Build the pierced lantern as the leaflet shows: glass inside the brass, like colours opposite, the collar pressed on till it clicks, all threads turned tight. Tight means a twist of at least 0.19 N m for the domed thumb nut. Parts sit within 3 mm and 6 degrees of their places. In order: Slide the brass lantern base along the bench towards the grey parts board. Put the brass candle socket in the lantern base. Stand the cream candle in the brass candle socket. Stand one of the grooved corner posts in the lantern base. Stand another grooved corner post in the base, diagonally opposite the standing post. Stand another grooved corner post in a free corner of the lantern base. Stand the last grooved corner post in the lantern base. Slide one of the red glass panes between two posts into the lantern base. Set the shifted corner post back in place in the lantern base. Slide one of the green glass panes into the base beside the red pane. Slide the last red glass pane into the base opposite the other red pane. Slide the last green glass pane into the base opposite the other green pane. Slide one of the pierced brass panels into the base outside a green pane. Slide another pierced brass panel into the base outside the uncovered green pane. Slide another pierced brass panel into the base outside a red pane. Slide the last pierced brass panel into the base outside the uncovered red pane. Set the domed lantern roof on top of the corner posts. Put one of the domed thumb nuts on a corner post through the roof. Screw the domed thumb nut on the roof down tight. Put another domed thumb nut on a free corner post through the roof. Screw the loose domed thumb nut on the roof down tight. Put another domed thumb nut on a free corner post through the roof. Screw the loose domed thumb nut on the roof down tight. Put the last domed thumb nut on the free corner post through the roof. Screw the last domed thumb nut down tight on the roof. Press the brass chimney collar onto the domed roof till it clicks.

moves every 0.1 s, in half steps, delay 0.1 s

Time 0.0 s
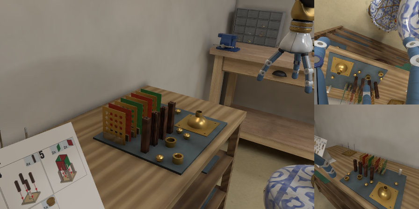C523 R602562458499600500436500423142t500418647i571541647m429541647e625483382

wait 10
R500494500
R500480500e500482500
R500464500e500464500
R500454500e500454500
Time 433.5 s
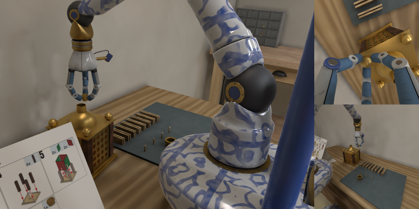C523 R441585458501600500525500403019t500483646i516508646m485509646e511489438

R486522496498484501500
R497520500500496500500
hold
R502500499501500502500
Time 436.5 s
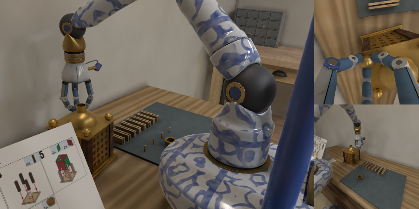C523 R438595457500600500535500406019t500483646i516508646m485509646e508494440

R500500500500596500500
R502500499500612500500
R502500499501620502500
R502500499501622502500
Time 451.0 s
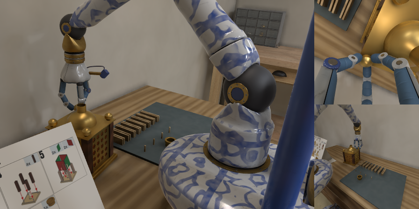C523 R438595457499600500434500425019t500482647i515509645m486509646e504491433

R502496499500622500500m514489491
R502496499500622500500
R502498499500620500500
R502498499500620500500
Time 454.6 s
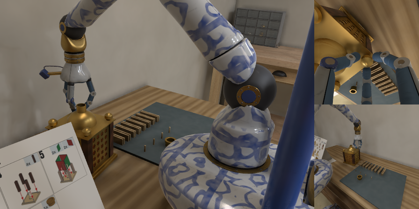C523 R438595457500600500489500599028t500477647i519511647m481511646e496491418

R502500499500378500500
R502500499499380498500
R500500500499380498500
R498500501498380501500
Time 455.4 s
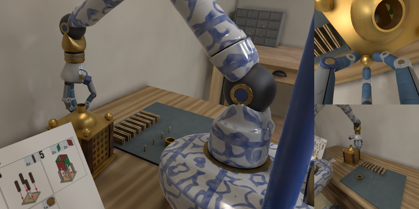C523 R438595457500600500406500467028t500477647i519511647m481511646e503491430

R502500499500380500500
R502500499500378500500
R500498500499378498500
R500498500499378498500
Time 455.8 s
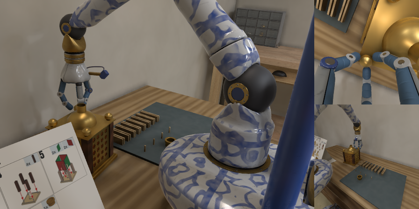C523 R438595457500600500467500406028t500477647i519511647m481511646e506492436

R500500500500380500500
R500500500500380500500
R500500500500378500500
R500500500500378500500
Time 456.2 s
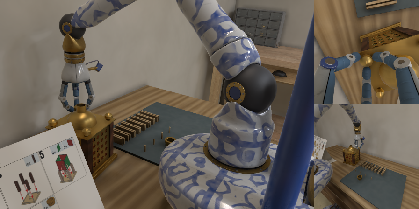C523 R438595457500600500553500415028t500477647i519511647m481511646e509495442

R500500500500388500500
R502500499499430498500
R500500500500474500500
R500500500500496500500
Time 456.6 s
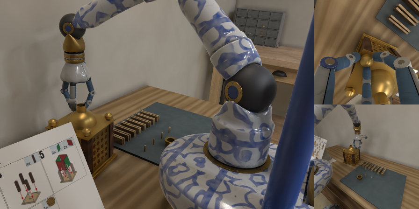C523 R438595457500600500589500454028t500477647i519511647m481511646e510497446

hold
hold
R500500500498514501500t500503500i498499500m501499501
R500500500498532501500t500506500i496498500m503498501
R500500500500568500500i496498500m504498500
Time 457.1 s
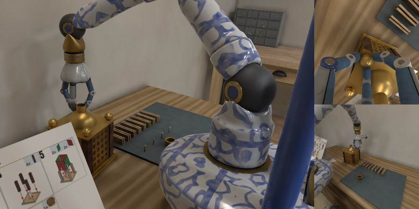C523 R438595457500600499586500448027t500479647i518510647m481511647e510496446

R500498500502602499500t500501500i495497500m505497500
R502498499500618500500i500500499m505497499
R502500499501622502500t500505498i495498498m503498498
R500500500500622500500t500511496i490495495m508495495
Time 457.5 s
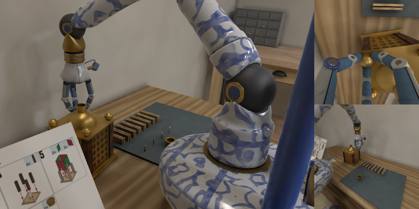C523 R438595457500600500539500408022t500480648i517509647m485509647e508494441

R500498500500620500500t500516493i484492492m513491492
R500498500500620500500t500516493i484491491m515489491
R500498500500622500500
R500498500500622500500t500514493
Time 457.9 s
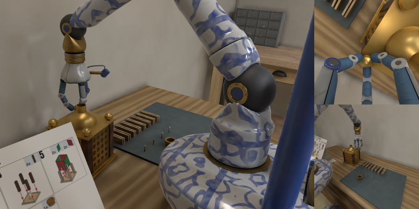C523 R438595457500600500443499418019t500483647i515509646m485510646e504492434

R500498500502620499500
R500498500502620499500
R500498500501622502500
R500498500501622502500
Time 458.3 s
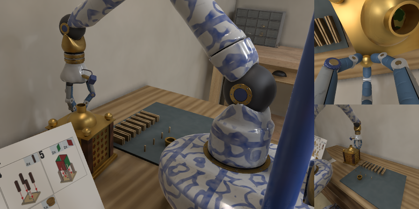C523 R438595457500600500400500493019t500482647i515509646m485509646e501491427

R500498500500622500500
R500498500500622500500
R500498500501620502500
R500498500501620502500i486490492m514488491
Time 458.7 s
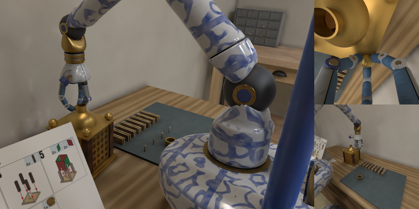C523 R438596457500600500432500574019t500483647i515509646m485509646e498491422

R500496500500622500500
R500496500500622500500
R500496500502622499500
R502496499502622499500
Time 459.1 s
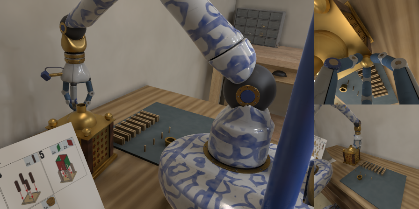C523 R438596457500600499516501599019t500482647i515509646m485509646e494492416

R500498500501620502500
R500496500501620502500
R500496500502622499500
R500496500502622499500
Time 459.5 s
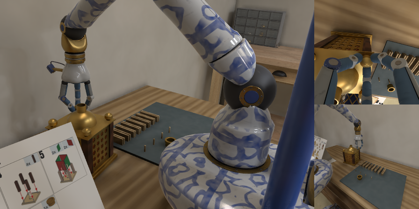C523 R438596457500600499587501550019t500483647i515509646m485509646e491494410

R500496500501620502500
R500496500501622502500
R500496500502614499500m514487490
R500496500502572499500
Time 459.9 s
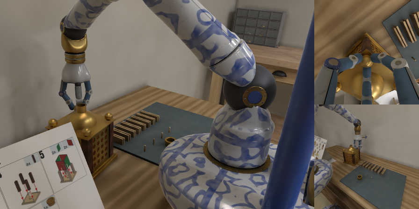C523 R438596457499600500593500464019t500483647i515509646m485509646e487497404

R498496501500526500500
hold
hold
R500496500500486500500t500507497i493494496m507493496
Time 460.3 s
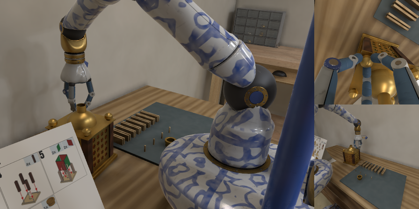C523 R438596457500600500583500445019t500483647i515509646m485509646e487497403

R500496500500466500500t500499500i500499500m501500500
R500496500500430500500i501500500m499501500
R500498500500396500500t500499500i501500500m499501500
R500500500500380500500t500498499i501500499m499501499
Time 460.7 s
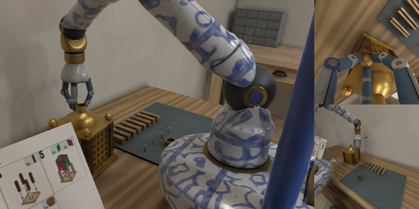C523 R438595457500600500598500478023t500481647i517510647m483510647e489495406

R501500502499380498500t500497499i502500499m499501499
R500498500499378498500t500497500i503501500m498501500
R502500499500378500500i502501500m498501500
R502500499498380501500
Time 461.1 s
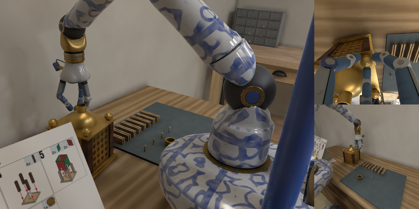C523 R438595457500600500578500563027t500478646i519511647m482511646e492493412

R500500500497380500500
R500500500499378498500
R500500500500378500500
R500498500500378500500
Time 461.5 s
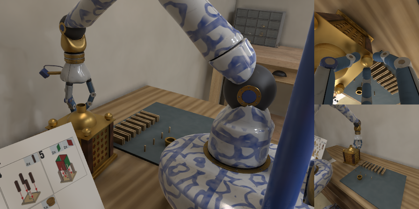C523 R438595457500600500500500600029t500477647i519511646m481512646e496491418

R500498500499380498500
R500500500499380498500
R500500500497380500500
R500500500497378500500
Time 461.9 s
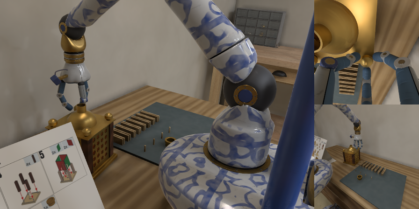C523 R438595457500600500422500563029t500477647i519511646m480512646e499491424

R500500500500378500500
R502500499500378500500
R502500499500378500500
R500500500499380498500
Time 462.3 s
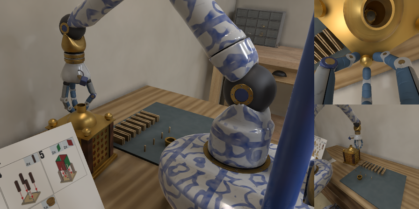C523 R438595457500600500402500478029t500477647i519511646m480512646e503491430

R500500500499380498500
R500500500500380500500
R500500500500380500500
R500500500499378498500
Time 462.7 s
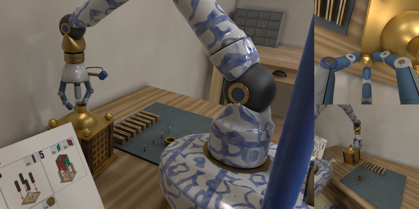C523 R438595457500600500456500410029t500477647i519511646m480512646e506492436

R500500500499378498500
R500498500498380501500
R502500499498380501500
R502500499500378500500
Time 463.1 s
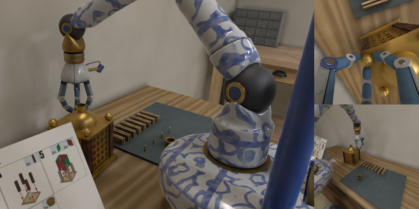C523 R438595457500600500543500409029t500477647i519511646m480512646e509495443

R500500500500386500500
R500500500500428500500
R500500500500474500500
hold
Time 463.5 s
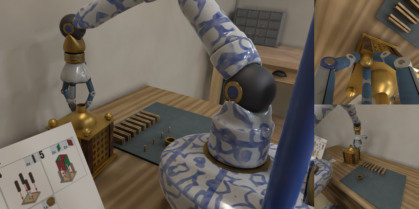C523 R438595457500600500589500454029t500477647i519511646m480512646e511497446

hold
R500498500500514500500t500503500i498499500m502499500
R500498500500534500500t500505500i496498500m504497500
R500500500500568500500t500505500i496498500
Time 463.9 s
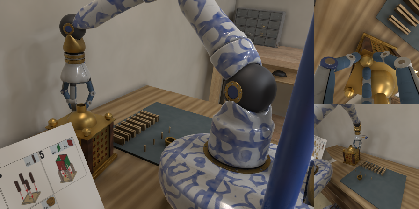C523 R438595457500600500586500449027t500479647i518511647m481511646e510496446

R500500500500602500500t500501500i496497500m504497500
R500500500500618500500t500500499i500500499m504498500
R500498500501620502500t500502499i498499499m501500500
R500498500501622502500t500509497i490496496m507495496
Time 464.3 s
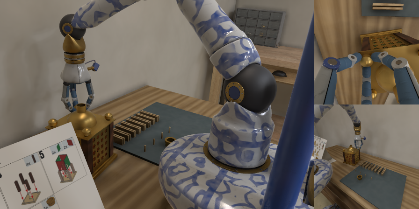C523 R438595457500600499529500404023t500480647i517509647m485509647e508494440

R502500499500622500500t500516494i482491491m514490491
R500500500500622500500t500519491i478488487m520486486
R500498500500622500500i480488488
R502498499500620500500
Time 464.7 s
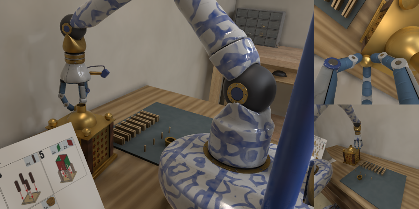C523 R438596457499600500443500418018t500482647i515509646m486509646e504492433

R502498499500620500500
R502498499500622500500
R502498499500622500500
R502498499500622500500
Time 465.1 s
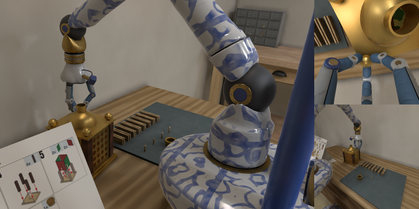C523 R438596457500600500400500493018t500482647i514508646m486509646e501491428

R502498499500620500500
R502498499500620500500
R502498499500618500500
R502498499500604500500
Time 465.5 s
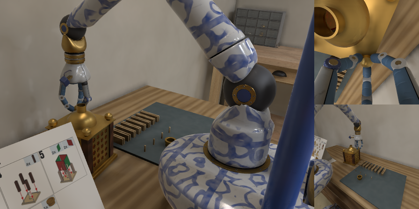C523 R438596457500600499432500573018t500483647i515509646m486509646e498491422

R500496497502586499500m519485487
R500496497502578499500
R502498499501576502500
R502498499501574502500
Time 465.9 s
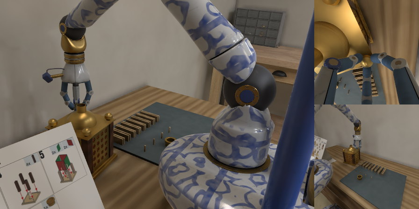C523 R438596457500600500490500600018t500483646i514509646m486509646e496491418

R502496499500574500500
R499496498500574500500
R499496498500576500500
R500496497502576499500
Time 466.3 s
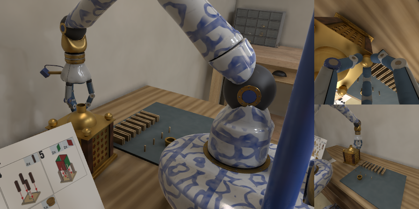C523 R438596457500600500544501590018t500483647i514509646m486509646e493492414

R500496500502576499500
R500496500500574500500
R500496500501574502500
R500496500501576502500
